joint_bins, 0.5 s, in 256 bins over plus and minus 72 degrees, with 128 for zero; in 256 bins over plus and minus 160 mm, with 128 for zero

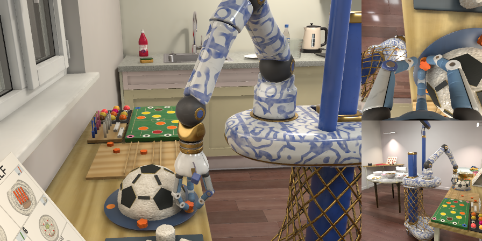R joints -56 44 -10 108 15 29 62, 360 328 38, 0 0 -100, 89 -46 0, 24, tips 0 -18 146, 18 10 146, -19 10 146. Torso joints 577. Base. Camera 405 1156 536, -2 -95 -31, -100 3 -2

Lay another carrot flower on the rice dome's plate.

128 130 128 128 128 127 128 17 128 128 128 128 128 128 128 128 128 128 128 128 128
